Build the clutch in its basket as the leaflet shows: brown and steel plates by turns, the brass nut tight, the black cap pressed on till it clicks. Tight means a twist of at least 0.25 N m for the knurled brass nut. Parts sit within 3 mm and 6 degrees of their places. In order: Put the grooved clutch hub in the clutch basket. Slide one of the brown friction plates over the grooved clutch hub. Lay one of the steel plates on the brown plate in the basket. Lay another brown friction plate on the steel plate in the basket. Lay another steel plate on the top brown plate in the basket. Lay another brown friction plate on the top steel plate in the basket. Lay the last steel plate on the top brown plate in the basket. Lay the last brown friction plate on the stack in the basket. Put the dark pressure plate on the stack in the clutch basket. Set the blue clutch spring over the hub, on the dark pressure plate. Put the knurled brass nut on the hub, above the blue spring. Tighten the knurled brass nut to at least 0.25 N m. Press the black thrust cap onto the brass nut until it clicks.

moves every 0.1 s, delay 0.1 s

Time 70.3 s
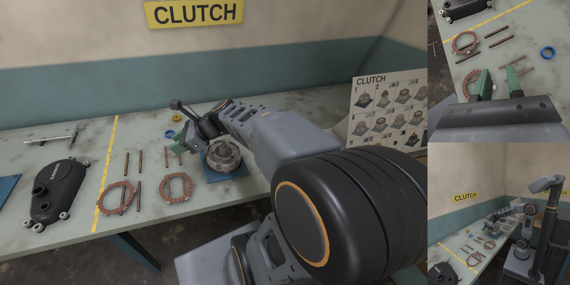C546 R464604346422562502501498600029e527539273 E477546

R452515481499485498500
R452515481499485498500
R452515482499484497500
R452515483499484497500
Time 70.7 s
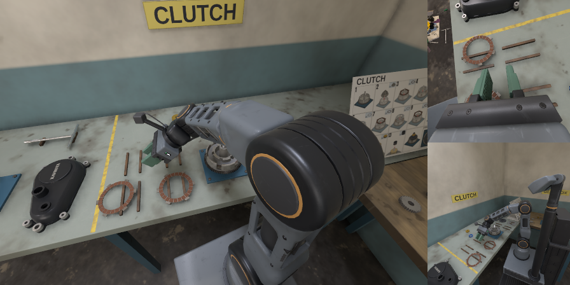C546 R443611338426565484478500598029e520540284 E477546

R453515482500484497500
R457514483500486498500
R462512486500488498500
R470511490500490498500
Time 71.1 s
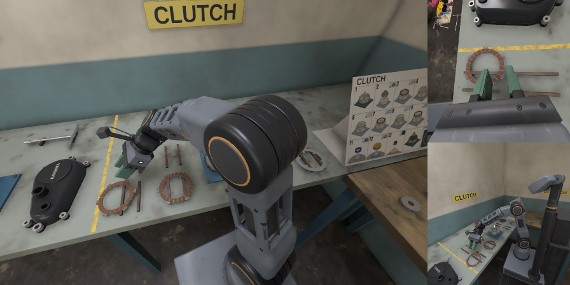C546 R424617331435568468458502591029e508544294 E477546

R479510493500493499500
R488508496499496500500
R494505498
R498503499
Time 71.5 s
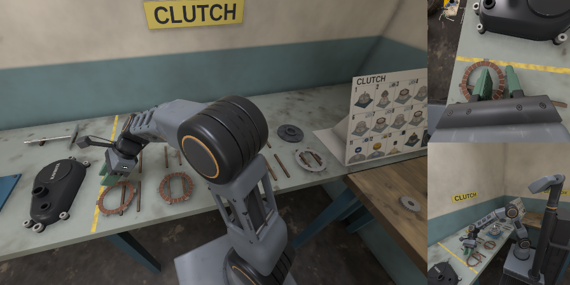C546 R416621328439569462449503586029e502546297 E477546

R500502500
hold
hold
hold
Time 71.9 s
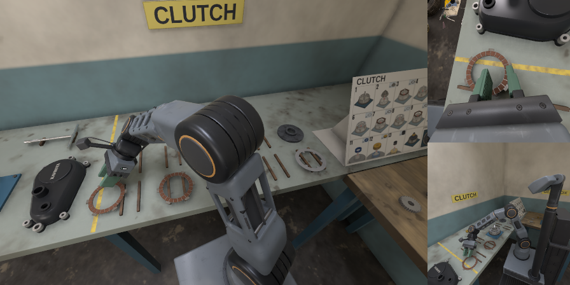C546 R416621328439569462449503586029e502546297 E477546

R493498500500500501500
R487497501500500502500
R484498501499501503500
R486499501
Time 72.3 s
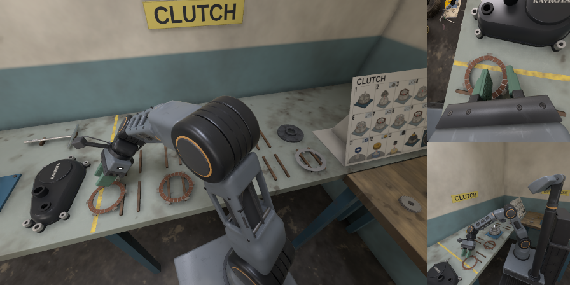C546 R411621328437567462450502586029e500547298 E477546

R490501500500501502500
R494503500
hold
R499502501
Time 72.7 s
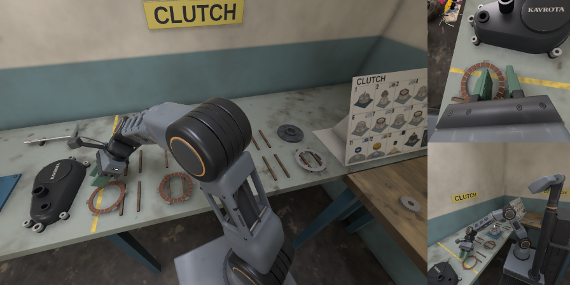C546 R408621328436566462451502587029e498548299 E477546

hold
R500500500
hold
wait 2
R500505500499500500500
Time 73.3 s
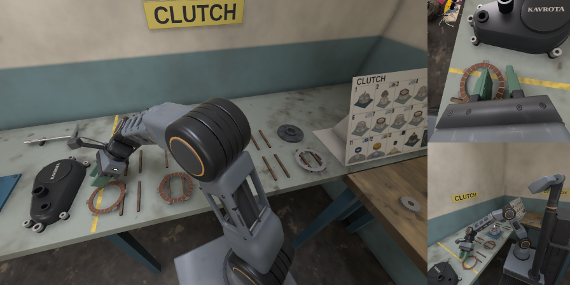C546 R408622328435566462451501587029e498548299 E477546

R500511500
R500512500
R500510500
R500507500
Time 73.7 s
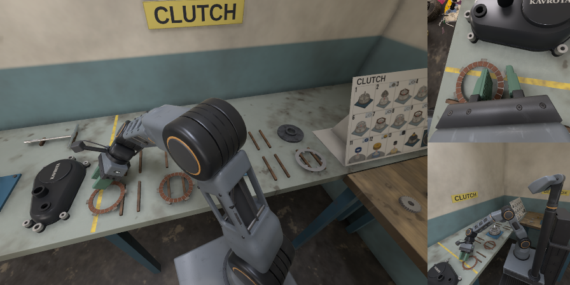C546 R408626328435566462451502587029e496550300 E477546

R500505500
hold
hold
R500500500500500500470
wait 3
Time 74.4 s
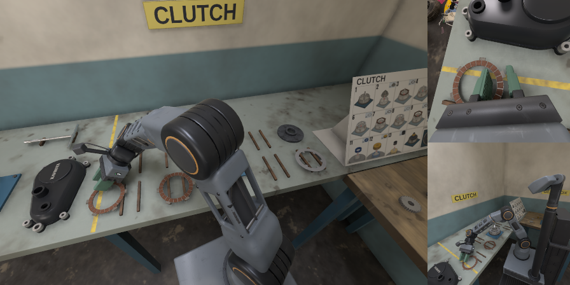C546 R408627328435566462451502587029e496550301 E477546

hold
hold
hold
hold
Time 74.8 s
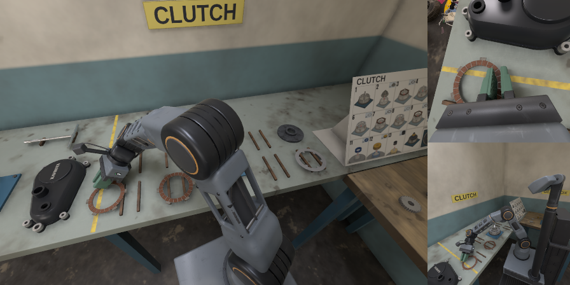C546 R408627328435566462451502587010e496550301 E477546

hold
hold
R503491501500501500500
R507483502500502500500
R518478506500505500500
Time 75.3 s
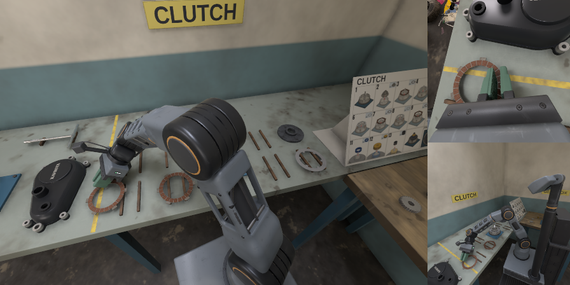C546 R409624329435566463452502588010e498549299 E477546

R529479511500509501500
R540480515501512501500
R545483516501513501500
R547484517501514501500
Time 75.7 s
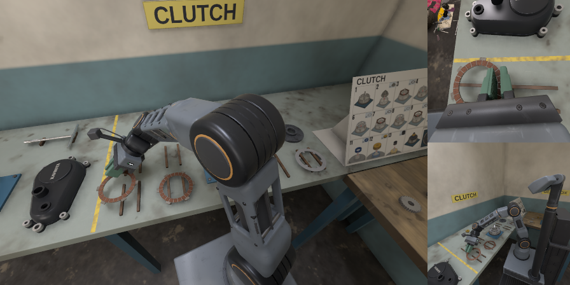C546 R425615334429565474467501594010e511543292 E477546

R548484517501514501500
R548484517501514501500
R548485518501515501500
R548485518501515501500
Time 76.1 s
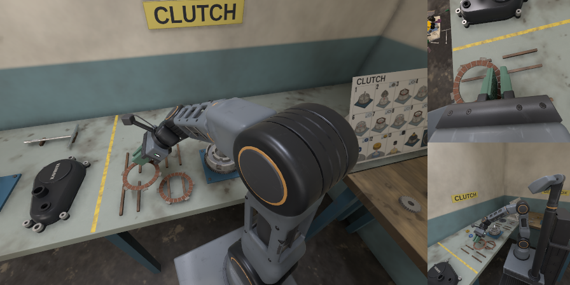C546 R446608342423564491488499599010e523539281 E477546

R548485518501514501500
R548485518501514500500
R548484518501515500500
R548484518501515501500
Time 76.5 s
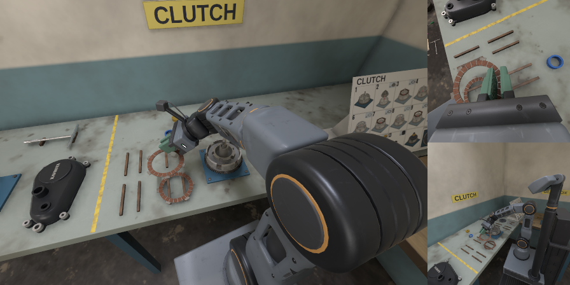C546 R466602349422563509509497600010e528540269 E477546

R548484518502514501500
R549485519502515500500
R550486519501515500500
R550489519501515500500
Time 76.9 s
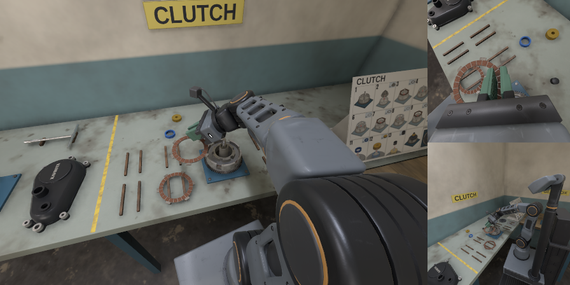C546 R487595357425561527530495595010e527540262 E477546

R550493518502514500500
R545501517502513500500
R539509515501512500500
R528519511501509500500
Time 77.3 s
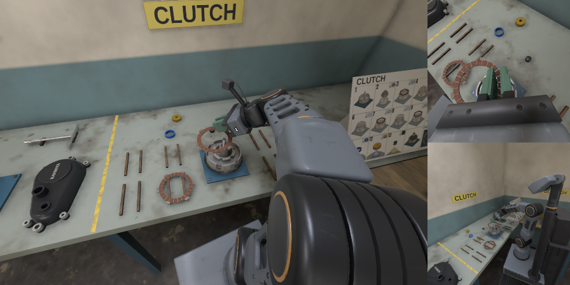C546 R507595363432560542548493588010e524540263 E477546

R518525507501506500500
R510527504
R505522501
R502515501
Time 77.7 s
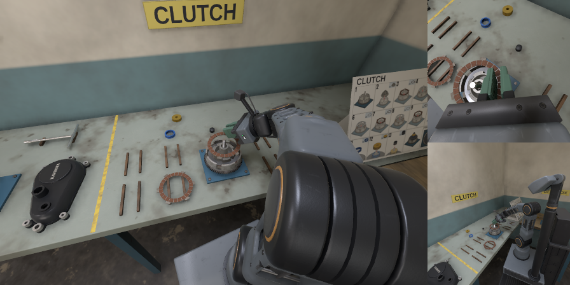C546 R512605365434559546552492585010e524540268 E477546

R500509500
R500504500
R500501500
hold
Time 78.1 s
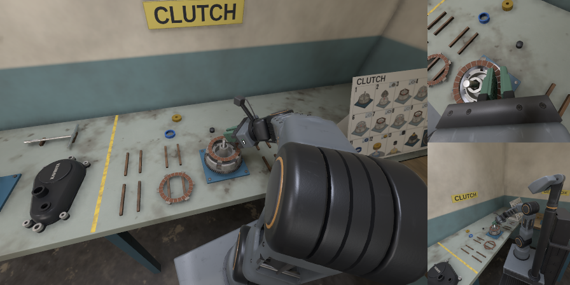C546 R512608365434560546552492585010e525539270 E477546

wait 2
R499503500
R499506499
R499507499
R500506499
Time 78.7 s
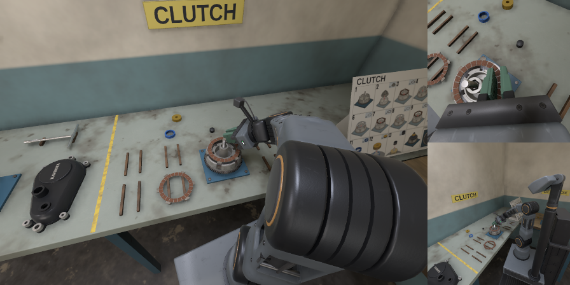C546 R512610365434560546552492585010e525539271 E477546

R500504500
hold
hold
R500500500
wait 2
R500500500499501500513
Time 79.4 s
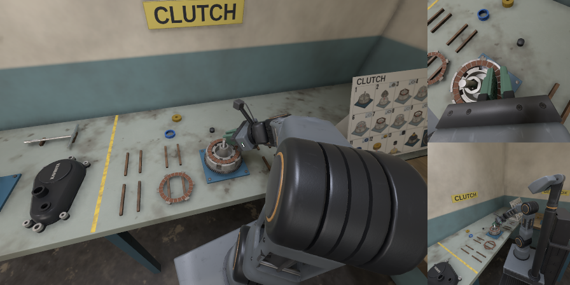C546 R512611365434560546552492585010e525539271 E477546

hold
R500500500500500500500
hold
hold
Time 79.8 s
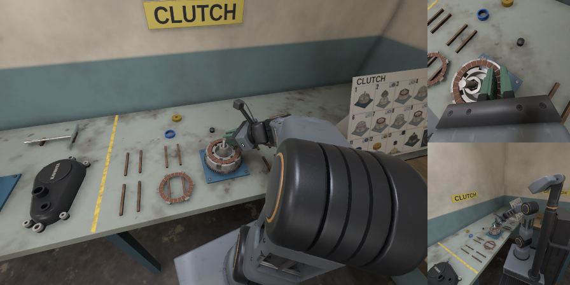C546 R512611365434560546553493585018e525539271 E477546

hold
hold
hold
R501491500
R504483500500501500500
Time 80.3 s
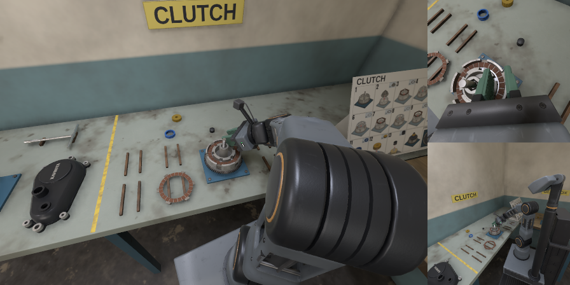C546 R512610365434560546553493585023e525539270 E477546

R511482499500505500500
R520486498499509501500
R530494497499513501500
R537501497499515500507
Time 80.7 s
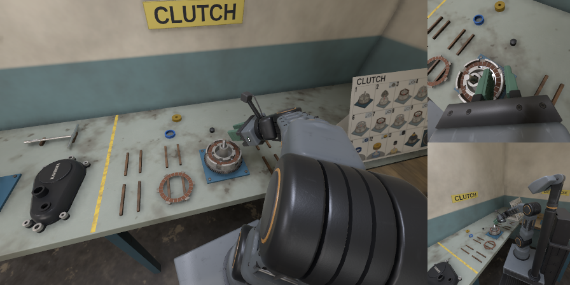C546 R520604364440560553563494578023e522540265 E477546

R541507496499517500500
R543510496498518501500
R544512496498519501500
R544513495498519501500
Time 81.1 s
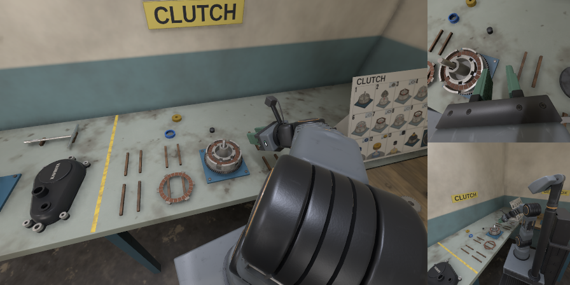C546 R538607363454560565581497559030e520540266 E477546

R544513495499518500500
R545513495499518500500
R545513495499519501500
R544512495499519501500
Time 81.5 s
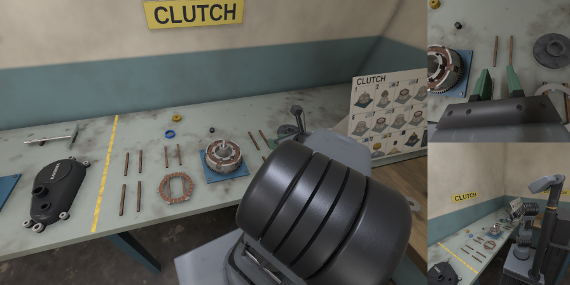C546 R557613360472561575593499536030e521540270 E477546

R541511495499517501500
R536511495499515501500
R529510496499512500500
R520509497499508500500
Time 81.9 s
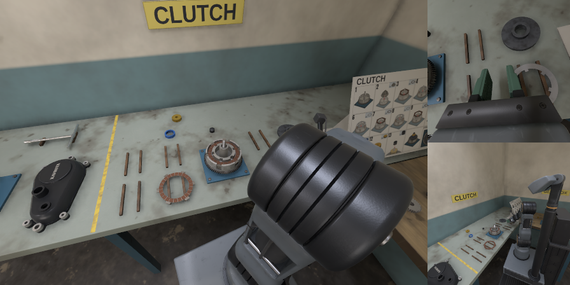C546 R573617358488561578599501515030e524539274 E477546

R512507499499505500500
R506506500500503500500
R502503500
R500502500
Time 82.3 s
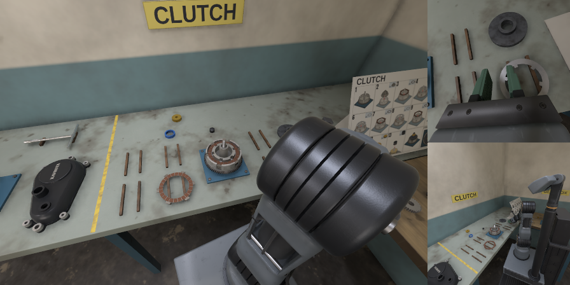C546 R576619358492561579600501510030e526539276 E477546

hold
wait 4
R500500499
hold
hold
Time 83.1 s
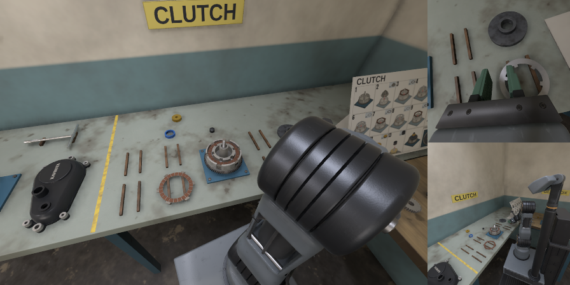C546 R576620358492561578600501510030e526539276 E477546

hold
R500505499
R500511498
R501512499
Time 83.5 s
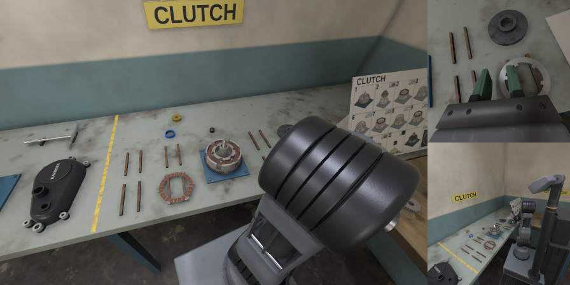C546 R576622357492561578600501510030e528539277 E477546

R501510500
R500507500
R500505500
hold
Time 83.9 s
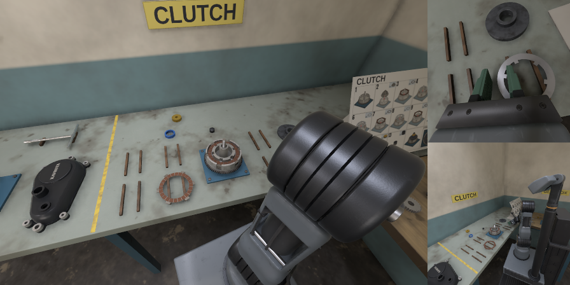C546 R577625357492561579600501509030e530539278 E477546

hold
hold
R500500500500500500470
hold
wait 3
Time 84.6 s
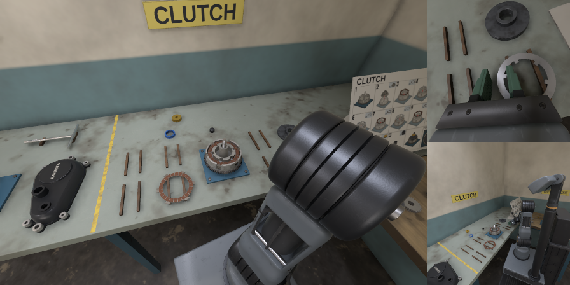C546 R577625357492561579600501509023e530539278 E477546

hold
hold
hold
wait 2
R497491499500498500500
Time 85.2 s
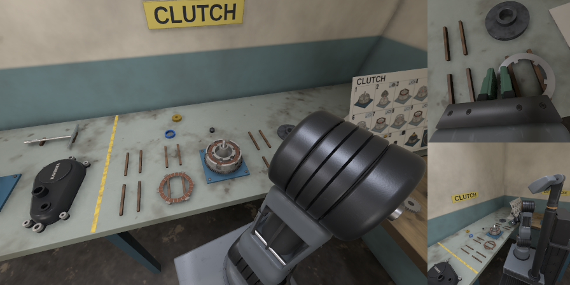C546 R577625357492561579600501510010e530539278 E477546

R493481499500496500500
R485477498500492500500
R477479497500487500500
R471481495500483501500
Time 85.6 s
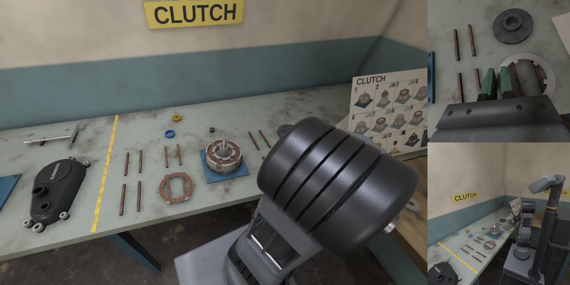C546 R572618356485562577598501518010e524539273 E477546

R468484495500481501500
R466485495499480501500
R466485494499480501500
R467485494500480501500
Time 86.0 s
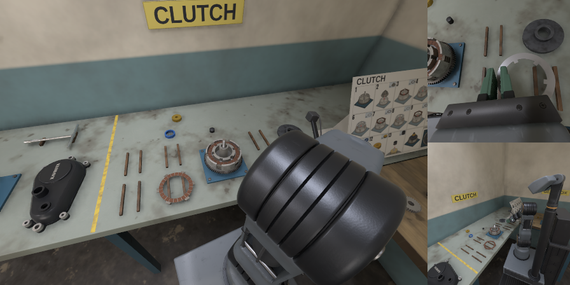C546 R558611354464562570590502544010e520540269 E477546

R468485494500480501500
R467486494500480501500
R467486494500481501500
R468485494499481501500
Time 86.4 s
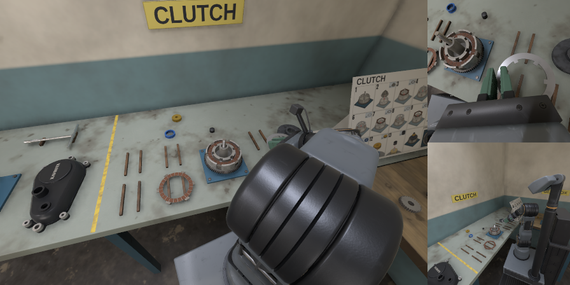C546 R544605351445562556573503568010e518540266 E477546

R468485493499480501500
R468485493500480501500
R468485493500481501500
R468485493499481501500
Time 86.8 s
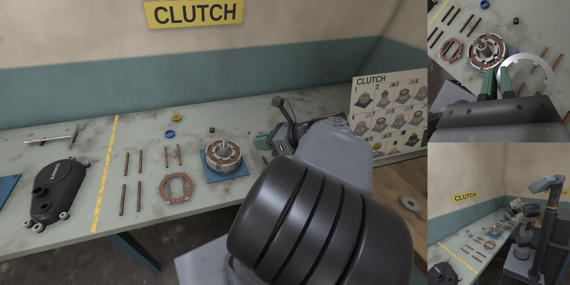C546 R530599348431562538551504586010e518541263 E477546

R469486493499481501500
R472489494499482501500
R475492494500484501500
R477497495500485501500
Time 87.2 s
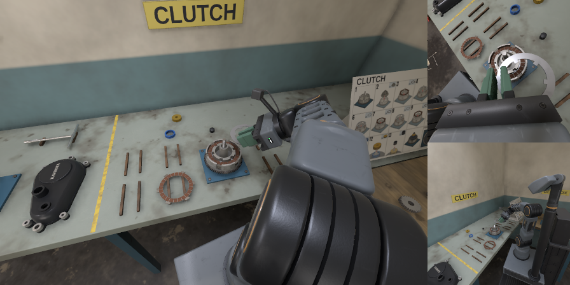C546 R517594345424562517526506596010e521541263 E477546

R478501495499486501500
R481504496499488500500
R483506496500489500500
R488516497500492500500
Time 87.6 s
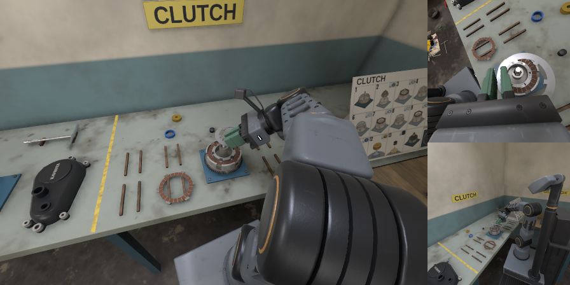C546 R508594343422562501507507600010e523540265 E477546

R493525498500495500500
R497527498
R499524499
R500516500
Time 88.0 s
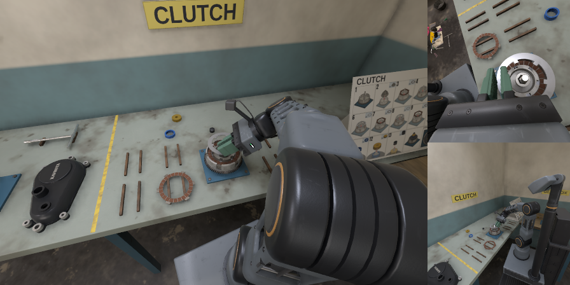C546 R505604342422562496500507600010e525539270 E477546

R500509501
R500504500500500500500
hold
hold
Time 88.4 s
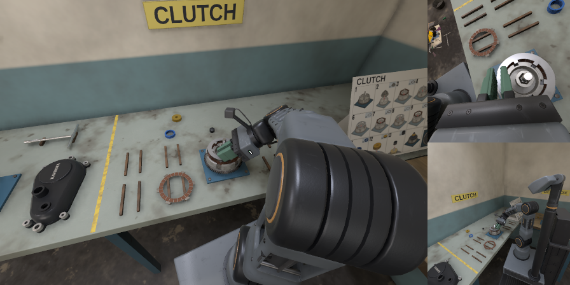C546 R505608343422562496500507600010e525539271 E477546

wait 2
R500503500
R500506500
R500506500
R500505500
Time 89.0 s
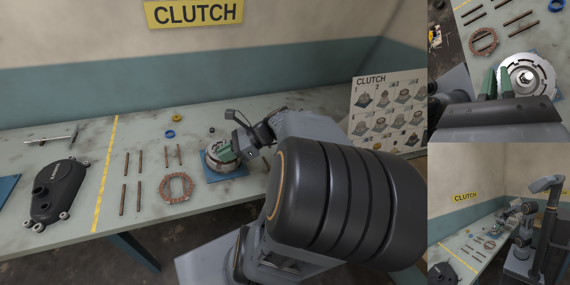C546 R505610343421562496500507600010e525539272 E477546

R500503500
R500502500
hold
hold
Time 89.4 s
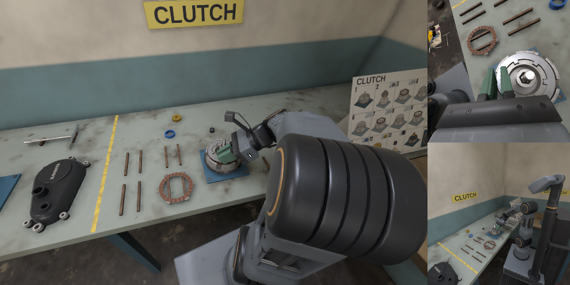C546 R505611343421562496500507600010e525539273 E477546

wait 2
R500500500499501501512
hold
R500500500500500500500
hold
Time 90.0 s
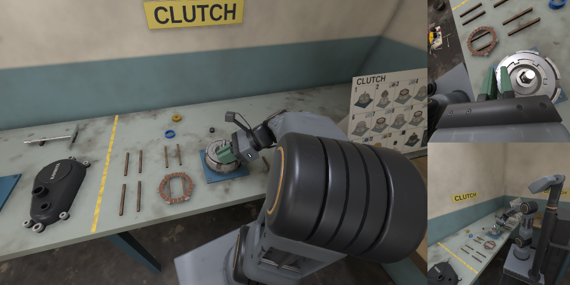C546 R505611343421561496501508600010e526539273 E477546

hold
hold
hold
hold
R500489500
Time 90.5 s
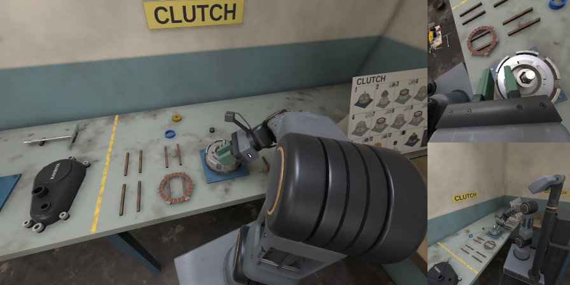C546 R505611343421561496501507600022e526539273 E477546

R498479500
R491474499500497500500
R483475498501494500507
R473482497502491500500
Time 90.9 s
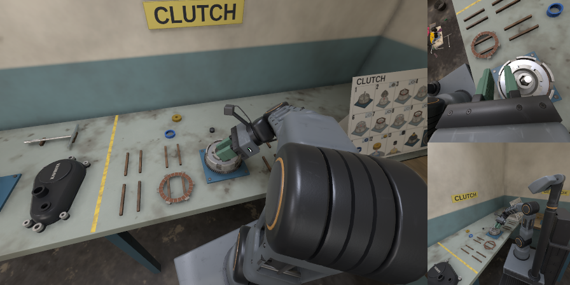C546 R503603342421562494498507600022e525540268 E477546

R465492495502489500500
R465498496501489500500
R470501496502490500500
R475507497502491500500
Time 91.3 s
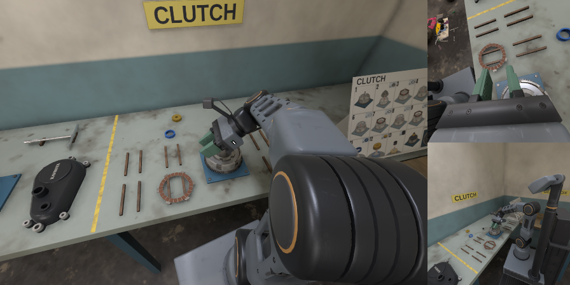C546 R489599340424562483483505598029e526540269 E477546

R476514497501492500500
R470522496501490500500
R463528495502488500500
R462529495502487500500
